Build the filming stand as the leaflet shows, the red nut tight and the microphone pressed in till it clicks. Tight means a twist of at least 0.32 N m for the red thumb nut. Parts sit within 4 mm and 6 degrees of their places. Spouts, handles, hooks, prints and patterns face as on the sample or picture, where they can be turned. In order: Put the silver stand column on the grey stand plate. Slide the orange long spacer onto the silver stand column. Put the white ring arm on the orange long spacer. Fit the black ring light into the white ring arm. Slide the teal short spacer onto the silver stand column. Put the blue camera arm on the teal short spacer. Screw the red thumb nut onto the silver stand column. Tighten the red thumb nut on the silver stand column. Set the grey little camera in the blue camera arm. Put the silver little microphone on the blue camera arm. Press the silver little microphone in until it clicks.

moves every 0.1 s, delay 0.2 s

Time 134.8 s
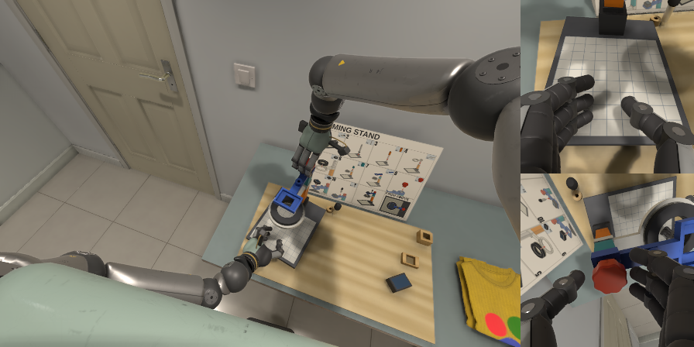C554 R538646370499600498436497423050t500465645i523533647m500533647r477533647e568543309 L511706332548557567581501442030t500525644i523477647m500477647r477477647e411626281

R498499498502497498500
R498499497503496498500t500502500i500498500m500498500r500498500
R499499498502497498500t500505500i500495500m500494500r500495500
R500500499502498498500t500508500i500492500m500491500r500491500
Rt500511500i500489500m500489500r500489500
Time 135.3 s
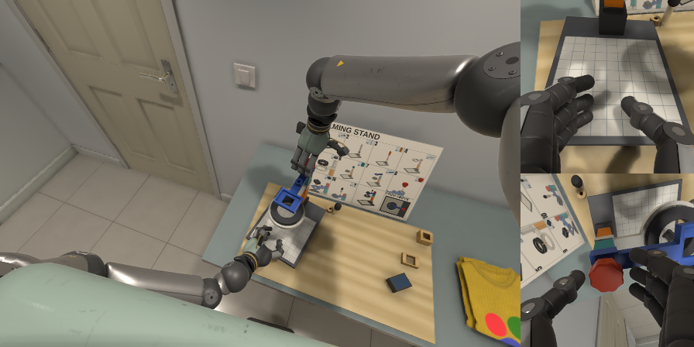C554 R537646369502600501441502420047t500466645i523531647m500532647r477531647e569541309 L511706332548557567581501442030t500525644i523477647m500477647r477477647e411626281

Rt500503500i500499500m500499500r500499500
Rt500509498i500496499m500496499r500496499
Rt500520492i500491497m500490496r500491497
Rt500532485i500484495m500483494r500484494
R500499499500502500500i500486495m500482494r500486495
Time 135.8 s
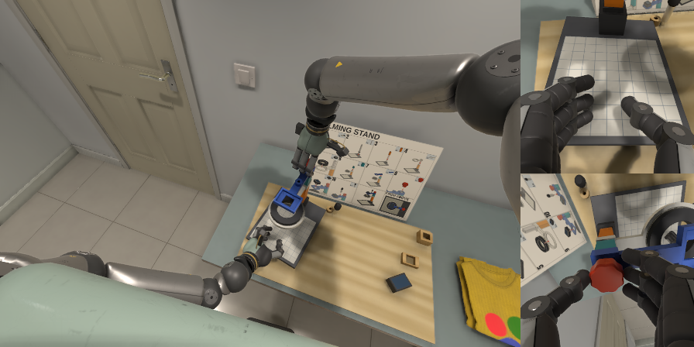C554 R537646369503600503441504419032t500475644i523522646m500525647r477522646e569540309 L511706332547557567581501442030t500525644i523477647m500477647r477477647e411626281

R499499498500511501500t500530486i500489497m500476493r500489497
R498498498500523501500m500475492
R498498498500534501500 Lr500487504
R499499499501541501500i500493498
R499499499501544501500
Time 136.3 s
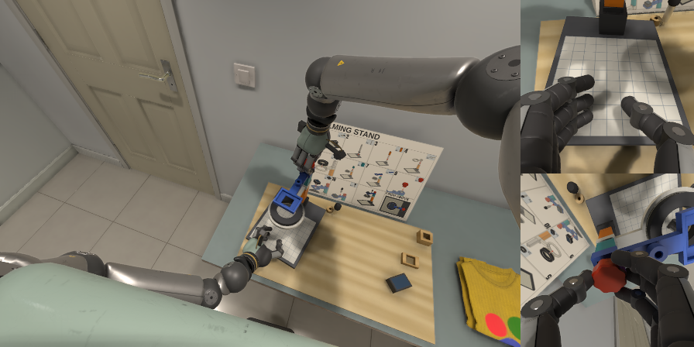C554 R537646369503600502419503442030t500478644i523513644m500526647r477514644e570543308 L511706332547557567581501442030t500525644i523477647m500477647r477477647e411626281

R499499499501544501500t500528487i500494498
R500499500501539501500
R500499500500530500500
R500499500500517500500t500529486i500493497r500490496
hold
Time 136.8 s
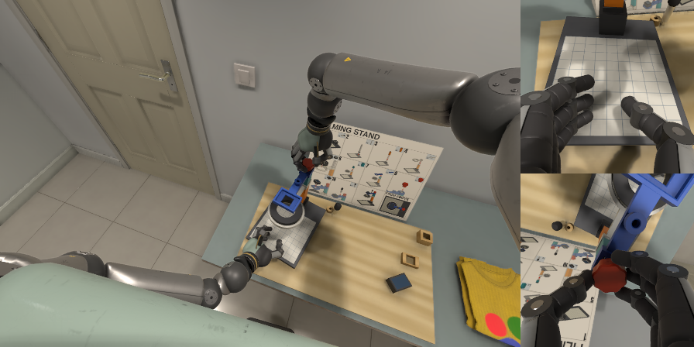C554 R537646369502600502401502511030t500478643i523513644m500526647r477514644e572549309 L511706332547557567581501442030t500525644i523477647m500477647r477477647e411626281

hold
R501499500500501499500
R501499500500507499500
R501499500500514500500
R501499500500521501500
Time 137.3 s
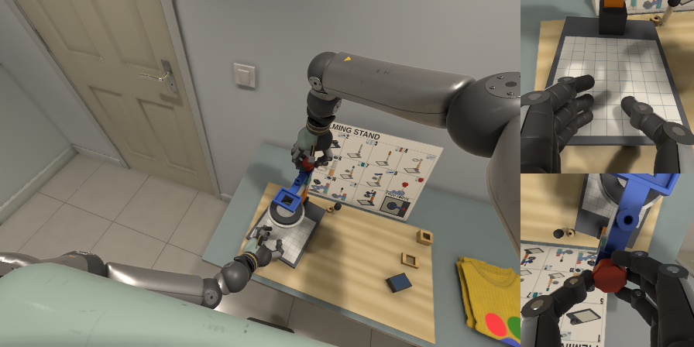C554 R537646369503600502402502520030t500478643i523513644m500526647r477514644e572550309 L511706332547557567581501442030t500525644i523477647m500477647r477477647e411626281

R501499500501527500500e498497500 Lr500487503
R501499499501529500500
R500499499500528500500
R501499500500528500500e496500501
R501499500500528500500
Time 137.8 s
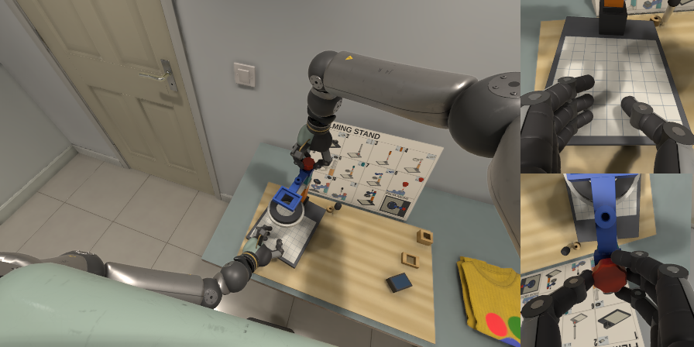C554 R537646370503600503422500562030t500478643i523513644m500526647r477514644e573551309 L511705332547557567581501442030t500525644i523477647m500477647r477477646e411626281

R501499499500524500500
R501499499500519500500e498499501
R500499499500511500500
R500498499
hold
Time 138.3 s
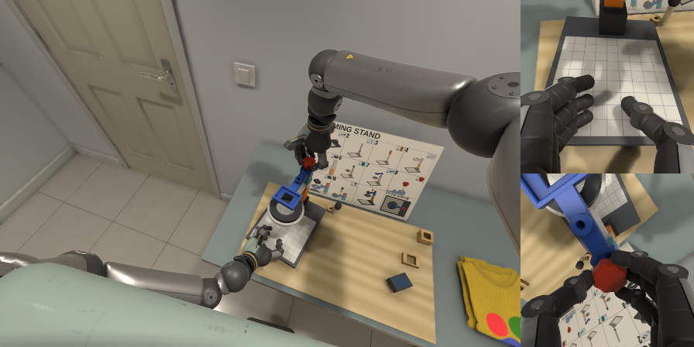C554 R537645370503600503450499587030t500478643i523513644m500526647r477515644e572549309 L511705332547557567581501442030t500525644i523477647m500477647r477477646e410625281

R500499500500500500500 Lr500487504
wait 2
R500498499500507500500
R500498499500515500500e497498500
R500499500500521500500t500528487i500492497m500474491r500489495
R499499500500524500500e494501500
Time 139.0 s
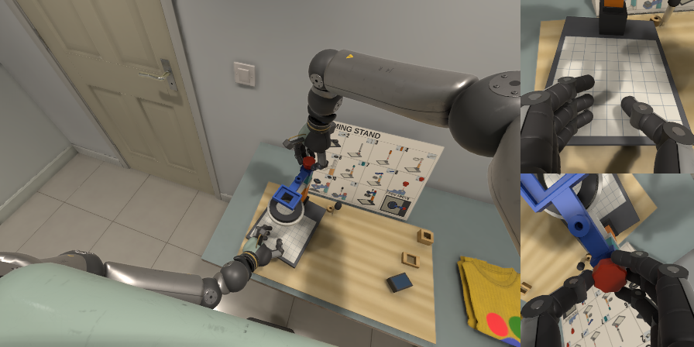C554 R537645370503600503457499590030t500478643i523513644m500526647r477515644e572549309 L511705332547557567581501442030t500525644i523477647m500477647r477477646e411625281

R500498499500527500500
R500498500500527499500e492497501
R500499500500523500500
R499498500500517500500
R500498499500510500500
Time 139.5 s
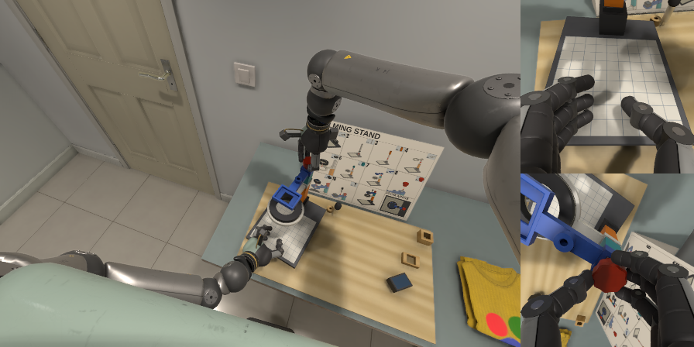C554 R537646370504600502501498600030t500478643i523513644m500526647r477515644e571550309 L511705332547557567581501442030t500525644i523477647m500477647r477477646e411626281

hold
hold
hold
hold
hold
R500497499
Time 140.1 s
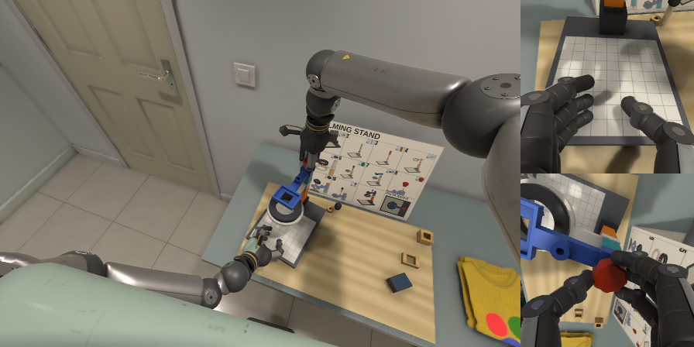C554 R537646370504600502512497599030t500478644i523513644m500526647r477515644e571550309 L511705332547557567581501442030t500525644i523477647m500477647r477477646e411626281

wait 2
R500497499500506500500
R500497499500512500500
R500497500500517500500
R499497500500519500500
R499497499500517500500
R499497500500513500500
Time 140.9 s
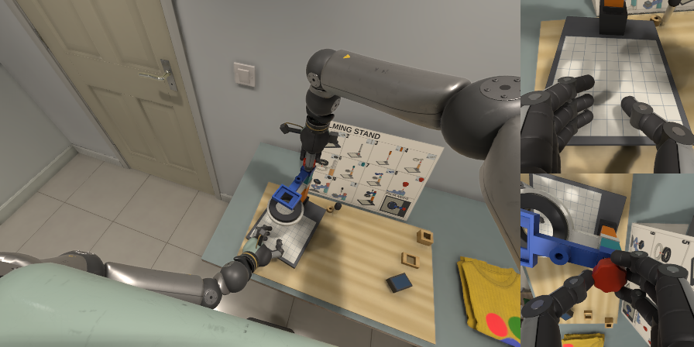C554 R537645370504600502530497595030t500478644i523513644m500526647r477515644e570552309 L511705332547557567581501442030t500525644i523477647m500477647r477477646e411626281

R500497500500508500500
Lr500486504
hold
hold
Rt500514495i500496498m500486496r500494497
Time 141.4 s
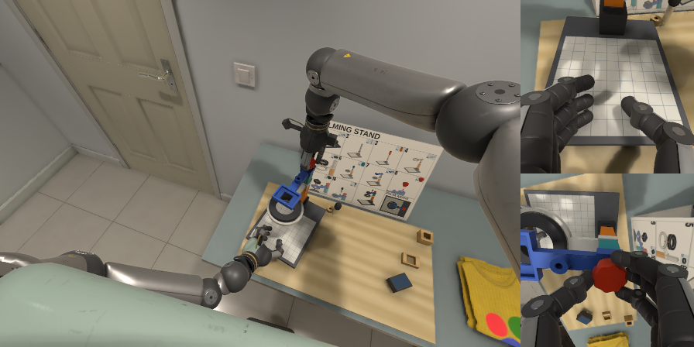C554 R536645370504600502543497590031t500478644i523513644m500526647r477515644e570553309 L511705332547557567581501442030t500525644i523477647m500477647r477477647e411626281

Rt500501500i500499500m500499500r500499500
Rt500499500i500501500m500501500r500501500
hold
Rt500500499i500501500m500501500r500501500
Ri500502500
Rt500496500i500506500m500505500r500505500
Rt500490500i500516501m500507499r500515501
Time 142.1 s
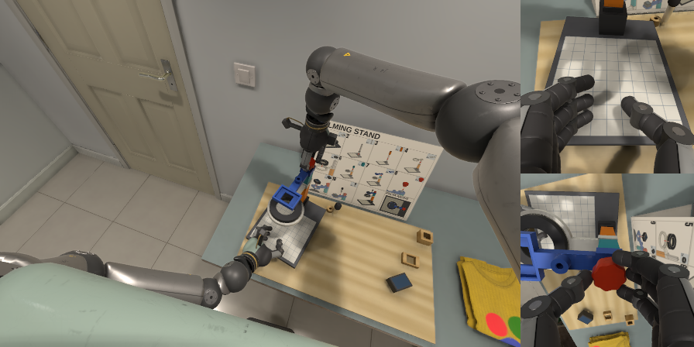C554 R536645370504600502544497590036t500475644i523515644m500528647r477517645e570552309 L511705332548557567581501442030t500525644i523477647m500477647r477477647e411626281

Rt500489500i500516502r500515501
Rt500492501i500512502m500503500r500511501
Rt500496501m500500501r500505501
Rt500499501i500503501m500498500
hold
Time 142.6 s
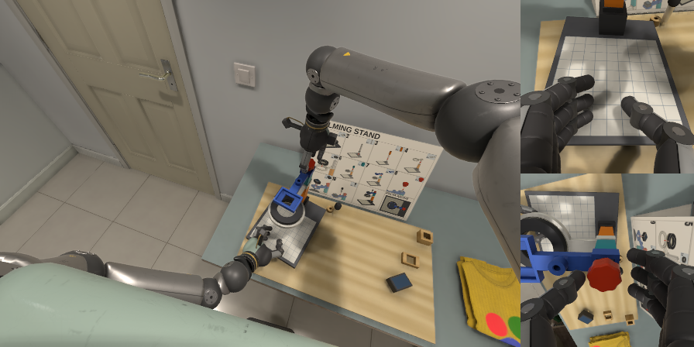C554 R536645370504600502545497589052t500464645i523532646m500535647r477532646e570552309 L511705332548557567581501442030t500525644i523477647m500477647r477477647e411626281

Rt500501500
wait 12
R501500499500493500500 Lr500487503
R501500499499480500500
R501500499499465500500e500491500
R501499498500454500500
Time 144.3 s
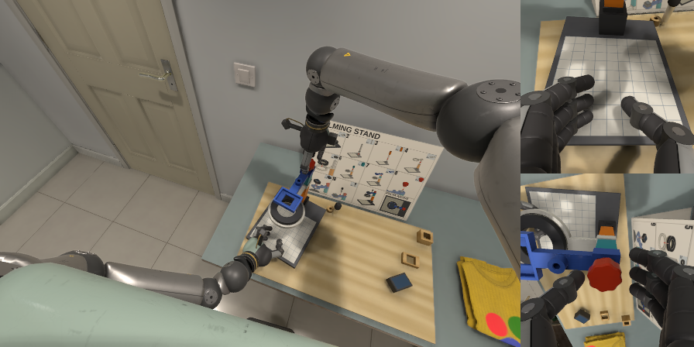C554 R537645370504600501531497595050t500465645i523533647m500533647r477533646e570552309 L511705332547557567581501442030t500525644i523477647m500477647r477477646e411626281

R502499498500447500500
R502499499499446500500e503486500 Lr500487504
R503500499499445500500
R502500499499446500500
R502500500499445500500e497485499
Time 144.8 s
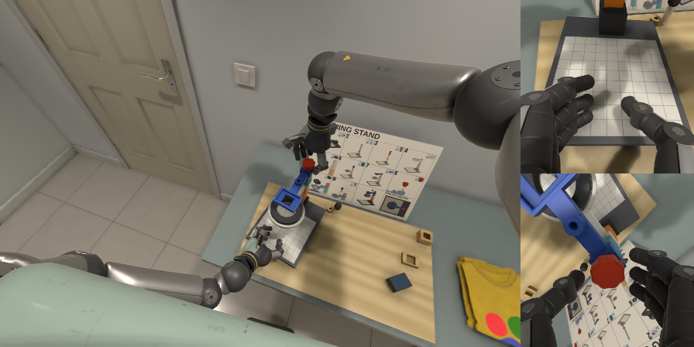C554 R537645369502600503440499580050t500465645i523533647m500533647r477533646e572545309 L511705332548557567581501442030t500525644i523477647m500477647r477477646e411626281

R502499501499445500500
R503499501500446500500e498497500
R502500501500446501500e501502500
R502501501499446500500e497504501
R501500502499444500500e495503501
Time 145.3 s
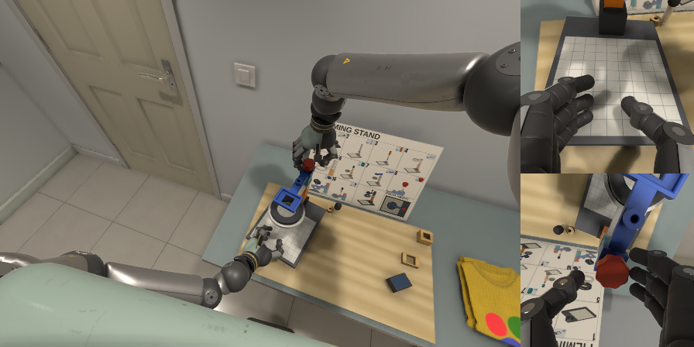C554 R539645370500600501401500489050t500465645i523533647m500533646r477533646e571540308 L511705332548557567581501442030t500525644i523477647m500477647r477477646e411626281

R501500502499449500500e496504501
R501499502500459500500
R501499501500473500500e497502501
R501500500
R501501500500497500500
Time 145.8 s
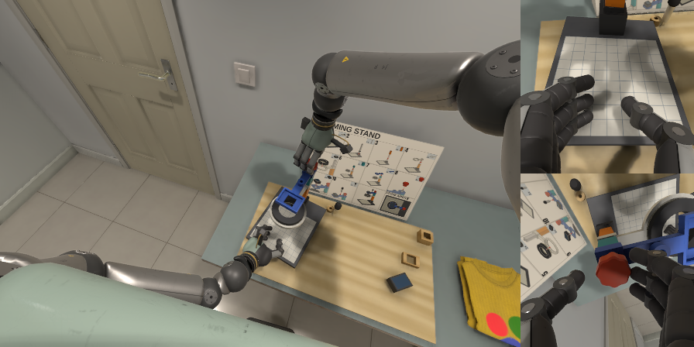C554 R539645371499600499441499419051t500465645i523533647m500533647r477533646e569541309 L511705332548557567581501442030t500525644i523477647m500477647r477477647e411626281

hold
hold
R501500499500499500500
R501500498500498500500
R501500498501495500500
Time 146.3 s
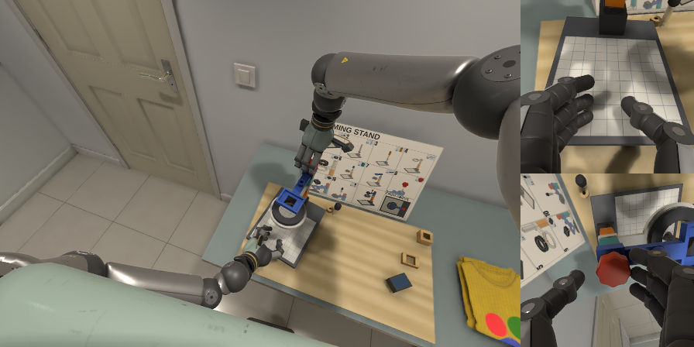C554 R539645371499600499444499417051t500465645i523533647m500534647r477533646e569542309 L511706332548557567581501442030t500525644i523477647m500477647r477477647e411626281

R500501497502492500500
R501501496502489500500m500498500
R501501495502488500500m500499500
R500500496502489499500e506501499
R500500496502491499500t500502500i500498500m500498500r500498500
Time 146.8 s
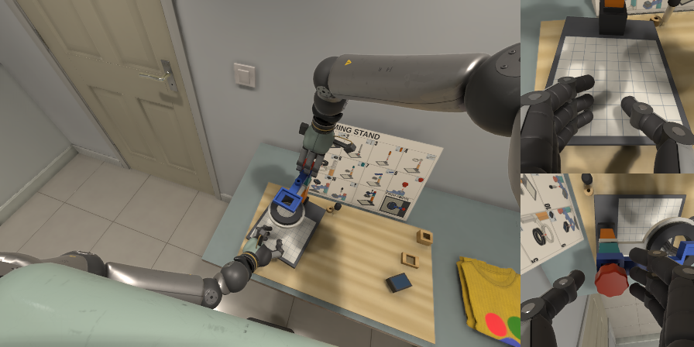C554 R539646369500600502458502409050t500465645i523533647m500533647r477533646e572540308 L511706332547557567581501442030t500525644i523477647m500477647r477477647e411626281

R500501498501494500500t500505500i500495500m500495500r500495500
R500500499501496500500t500509500i500491500m500492500r500492500
Rt500511500i500489500m500489500r500490500
Rt500503500i500499500m500499500r500499500
Rt500508498i500496499m500496499r500496499
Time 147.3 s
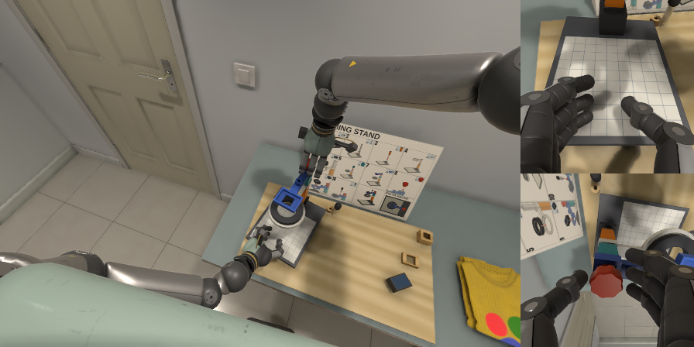C554 R539646368500600504468504405036t500472645i523525647m500525647r477526647e574539308 L511705332547557567581501442030t500525644i523477647m500477647r477477647e411626281

Rt500519493i500492497m500492497r500492497
Rt500529487i500486495m500485495r500486495
Rt500529487i500487496m500484495r500487496
Rt500529486i500491497m500482494r500486496
Rt500531485i500493498m500479493r500483495
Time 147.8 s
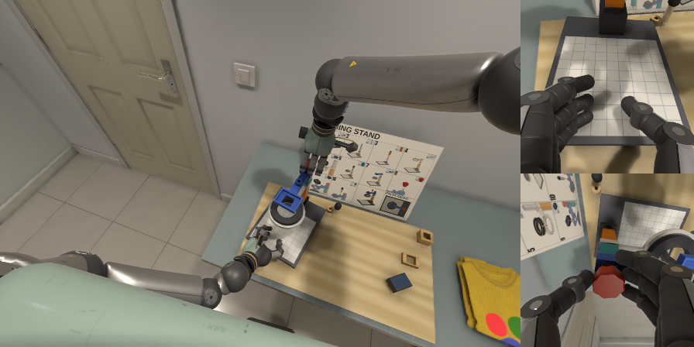C554 R539646368500600504468504405030t500477644i523513643m500524646r477522645e574539307 L511705332547557567581501442030t500525644i523477647m500477647r477477647e411626281

Ri500495499
hold
R499499498500505501500m500478493r500482495
R499499498500510501500
R499499499500515501500
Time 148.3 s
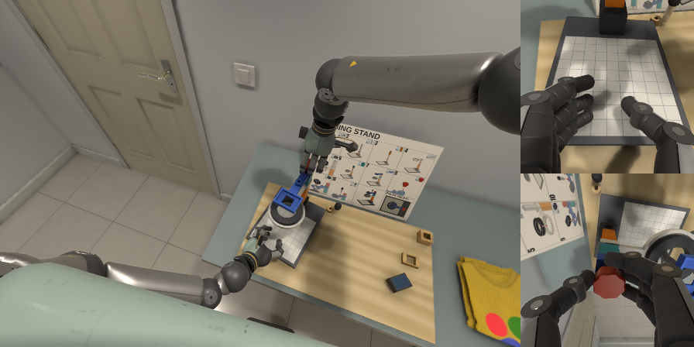C554 R539646368500600504465504406029t500477644i523506641m500524646r477522646e575539307 L511705332547557567581501442030t500525644i523477647m500477647r477477647e411626281

R498499499500518501500i500499500m500478493r500481494
R499499500500517500500t500529486m500478493r500479493
R499499500500513500500
R499499500500508500500i500499500r500477492
hold
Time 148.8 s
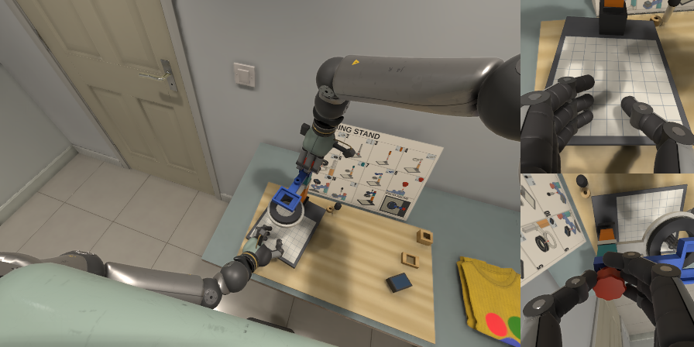C554 R539646368500600504441503419023t500481643i523505641m500522646r477523646e576542308 L511705332547557567581501442030t500525644i523477647m500477647r477477647e411626281

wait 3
R500500500
hold
R500501500
hold
hold
R500500500500506500500
R500500500500512500500t500527488
R500501500500517500500
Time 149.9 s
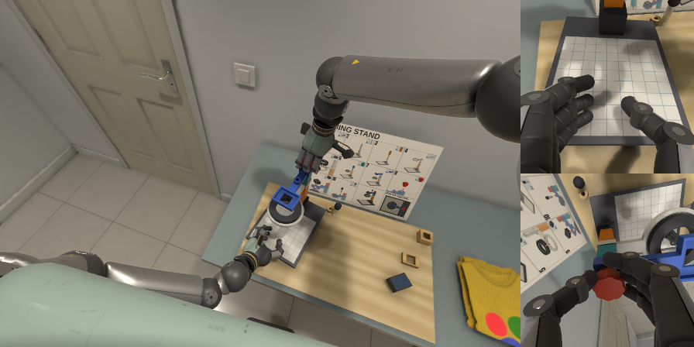C554 R539646368500600504439503421023t500481643i523504641m500522646r477523646e576542308 L511705332547557567581501442030t500525644i523477647m500477647r477477647e411626281

R500501500500519500500 Lr500487503
R500501500500517501500
R499501500500513501500r500476491
R499501501500509500500 Lr500487503
hold
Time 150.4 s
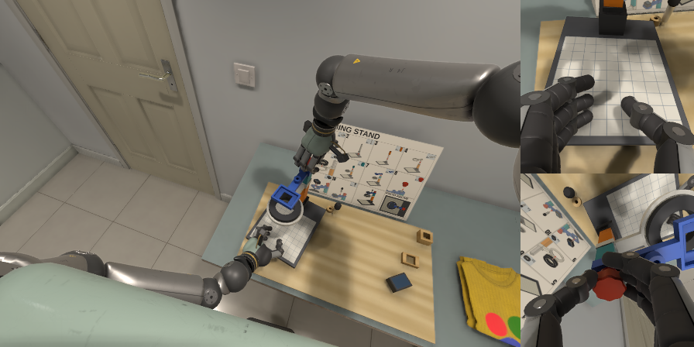C553 R539646368499600504420502440022t500481643i523504641m500521646r477524646e577545308 L511705333547557567581501442030t500525644i523477647m500477647r477476647e411626281

hold
Rt500522490r500482495 Lr500488503
Rt500513496i500513506m500491498r500495499
Rt500492506i500543511m500510504r500518506
Rt500463507i500570503m500534504r500558496
Rt500451503i500577487m500545502r500568487 Lr500488503
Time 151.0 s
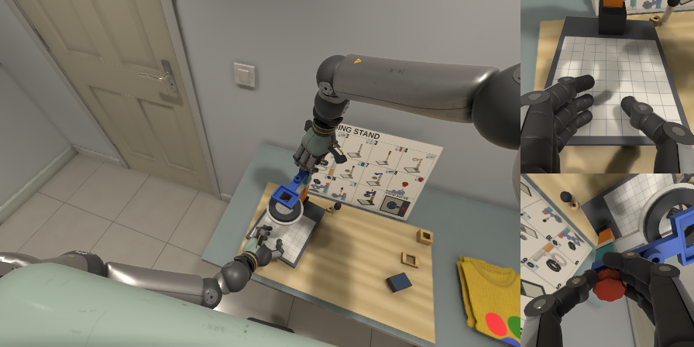C553 R539646368500600504417502444023t500481644i523510645m500521647r477525647e577545308 L511705333548557567581501442030t500525644i523477647m500477647r477476646e411626281

Rt500453497i500553484m500542497r500551484 Lr500488504
Rt500469494m500526495 Lr500488504
Ri500513491r500511492
R501499500t500493497i500508494r500506495
Rt500496498i500507494
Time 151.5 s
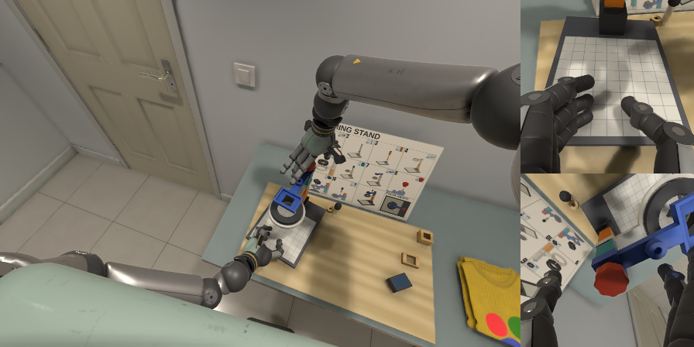C554 R539646368500600504416502445123t500430647i523593637m500571648r477594636e576545308 L511705332547557567581501442030t500525644i523477647m500477647r477477646e411626281

Ri500507494r500504497
R500499500 L497509498
R500495500i500502498r500504497 L496503497
R500489499r500504496 L495496497
R502484495 L496491498
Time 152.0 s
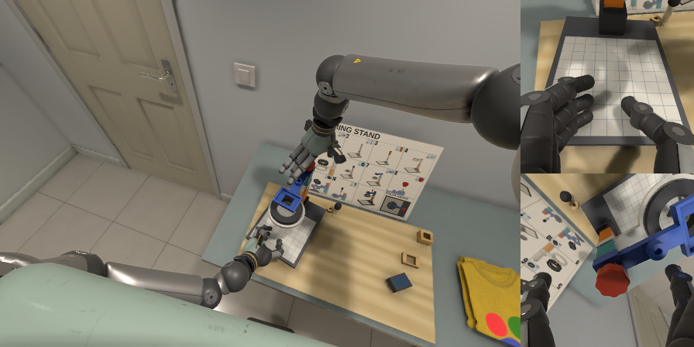C554 R539645368500600504416502445126t500425645i523602629m500574647r477599632e577545308 L511705332548557567581501442030t500525644i523477647m500477647r477476647e410626281

R504482490500501500500t500502500m500498500 L498487498r500498500
R509490481499505499500t500506500m500495500 L498484495r500508497
R514500473498511499500t500509500m500492500 L496482492r500510497
R517506470496518499500t500510500m500490500e520503494 L489482485r500509497
R517508470495524498500t500510500m500490500e516505495 L482482478e480490495
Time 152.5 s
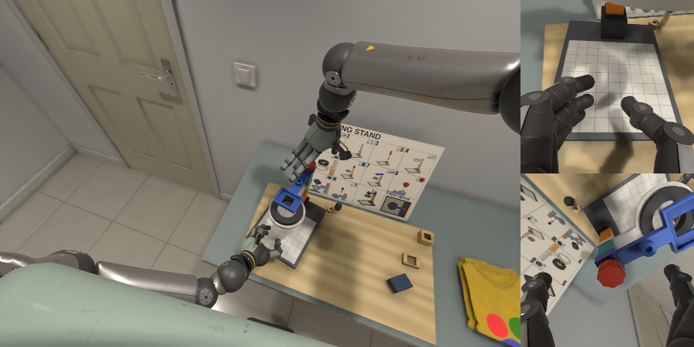C554 R542639362501600503414502450123t500429645i523602629m500570647r477599633e585541304 L509699330548558566581500442030t500525644i523477647m500477647r477470648e405623280

R515508471494527498500t500509500m500489500e513503496 L473481479500497500500e477488493
R514507473493527499500t500507500m500489500e512501496 L465481484500494500500t500502500i500497500m500497500r500498500e477488490
R515506474493527500500t500506500m500489500e515505494 L459483496501489500500t500506500i500494500m500494500r500494500e479489489
R515507473493527500500t500506500m500496500e517504493 L455484507501485500500t500509500i500491500m500491500r500491500e482489491
R516508474494527501500t500507500m500496500e519502491 L455486516500483500500t500511500i500489500m500489500r500489500e485489495
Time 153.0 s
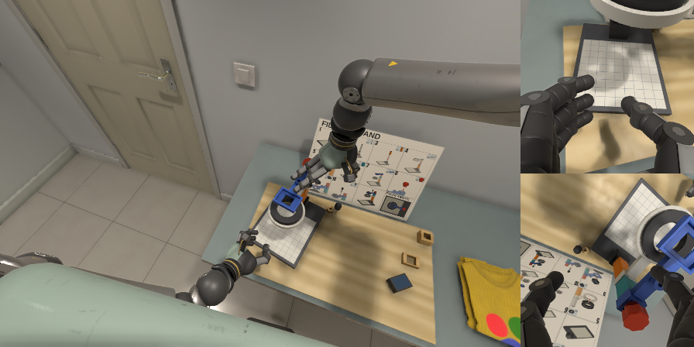C554 R550643347502600492400502494094t500441645i523602629m500553647r477598633e595542301 L495689321543558569585500447032t500526644i523476647m500476647r477476646e393617275

R517508475494528502500t500508500m500497500e524506488 L454487521500482500500t500512500i500488500m500488500r500488500e486489497
R517508474494527503500t500504500i500498502m500486499r500503497 L454488522501483500500t500513500i500488500m500488500r500488500e487489499
R517509475494527503500t500497500i500501500m500499500r500504496 L455488521501483500500e488489500
R518510475494527503500t500499499m500501500 L455487521500483500500t500506500e489489501
R518509476495526504500t500503499 L456488521500483500500e490488502
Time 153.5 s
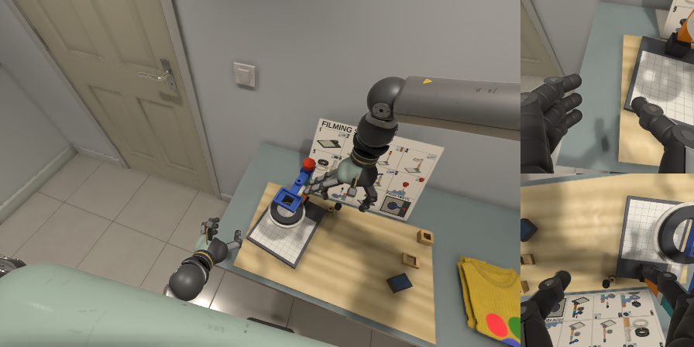C554 R559648333492598482411501545076t500449646i523602630m500543647r477598633e609546293 L468682332520557579597500476063t500541645i523460647m500460647r477460646e385610273

R519511475496527505500r500504496 L454488522501483500500e491488503
R520511476496527505500 L455488522501483500500e491488504
R520512476496527506500 L455488522500483501500e491487506
R520512478497527506500r500507494e530519459 L457488521500484501500
R521513478498527506500 L462489518500488500500
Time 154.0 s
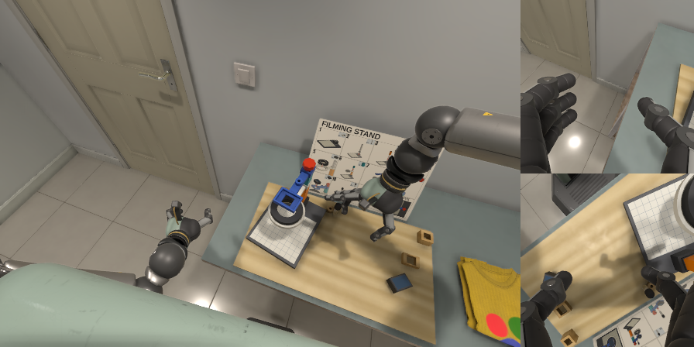C554 R569654321474595482445501583078t500451645i523601630m500546647r477598633e628554276 L442675344494557582600500508069t500544645i523457647m500457647r477457646e378602275

R521514479499527506500r500504496 L469491515500492500500
R520514479499527506500 L478493510
R520514479500526506500 L487496505500498500500
R521515481501526506500r500504497 L494498501
R522516482502527506500r500504496 L498499500
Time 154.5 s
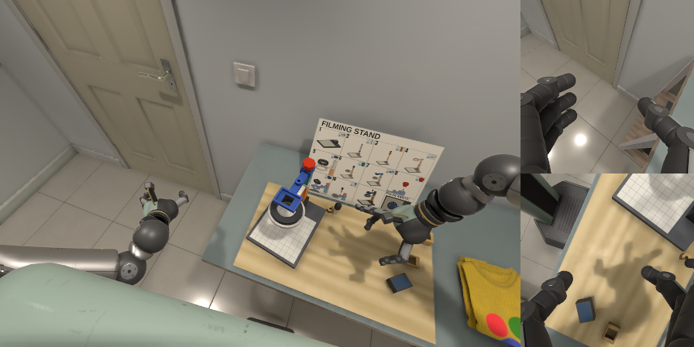C554 R579661310457590497494501600078t500451645i523601630m500546647r477600632e641562249 L424670353480557579597500524069t500544645i523457647m500457647r477457646e373593277

R522517481502527506500
R522517481503527506500r500501499 L500500499
R521517483504527506500
R521517484504527506500
R520518484505527505500
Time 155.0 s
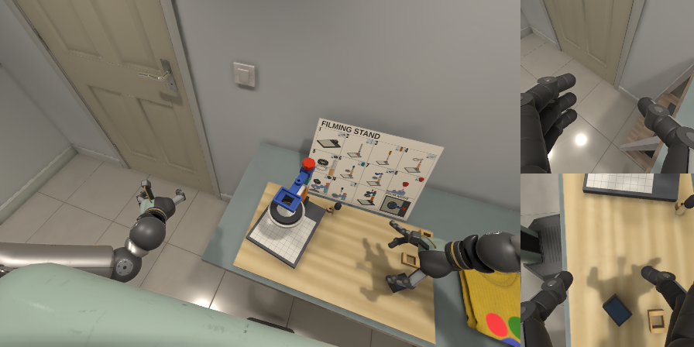C554 R590671301452585524544500590078t500451645i523601630m500546647r477603629e645564224 L423670354479557579597500525069t500544645i523457647m500457647r477457646e373593277

R520518485505527504500
R520518486506527504500
R521519486507527503500
R523521484507525502500
R524523484506522502500
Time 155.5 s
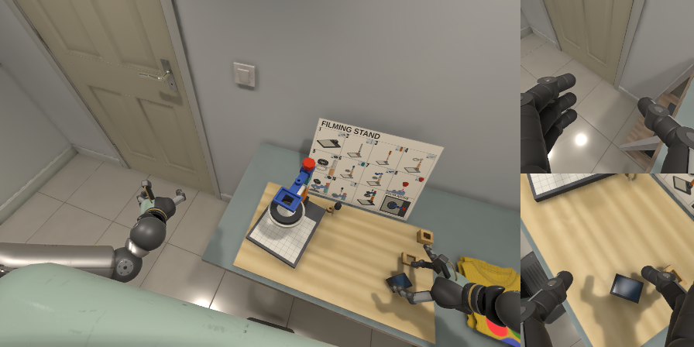C554 R602681294465577553583500556078t500451645i523601630m500546647r477603629e644564212 L424670354479558579597500525069t500544645i523457647m500457647r477457646e373593277

R520524489504515501500
R513522496502508500500e498517514
R505517502
R501511506
R498506502500500500500
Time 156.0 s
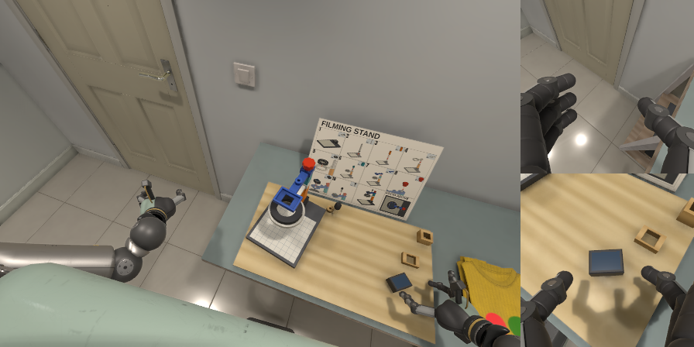C554 R613693290480572566596499529078t500451645i523601630m500546647r477603629e643572216 L424670354479557579597500525069t500544645i523457647m500457647r477457646e373593277

hold
R499499499
hold
hold
hold
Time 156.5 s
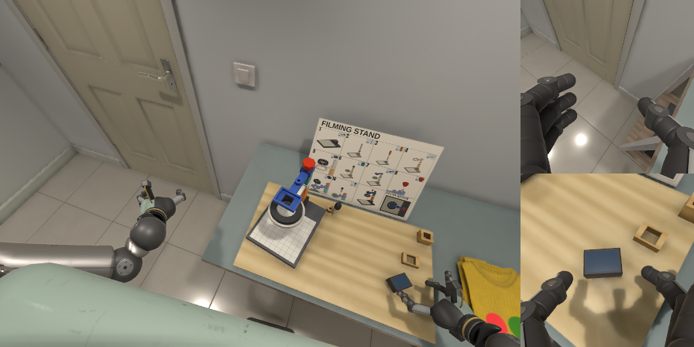C554 R613695291480572566596499529078t500451645i523601630m500546647r477603629e643573217 L424670354479557579597500525069t500544645i523457647m500457647r477457646e373593277

R498502502
R496505504500500501500t500502500m500499500
R493511508t500501500
R492515511500500501500t500505501i500500499m500493500r500498502
R494516511t500501500i500501499m500499500r500499500
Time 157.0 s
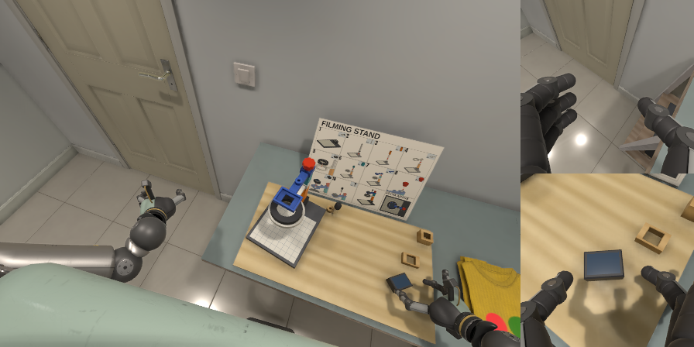C554 R611698293480572566596500529076t500452645i523601630m500546647r477603629e642576220 L424670354479557579597500525069t500544645i523457647m500457647r477457646e373593277

R496516508t500504500m500497500r500500499
R497513506501500500500i500503497m500498500r500501499
R499507503
R499503501t500502500m500495500
Rt500507500i500501499m500489499r500496503
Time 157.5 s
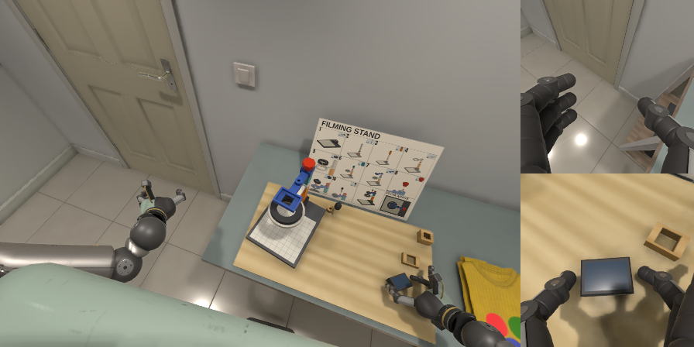C554 R609706298479571567596501529068t500456645i523599632m500542647r477603629e640583225 L424670354479558579597500525069t500544645i523457647m500457647r477457646e373593277

Rt500501500i500504497m500499500r500500501
Rt500501500m500499500
Rt500503500m500499500
R500500499t500505500m500495500
hold
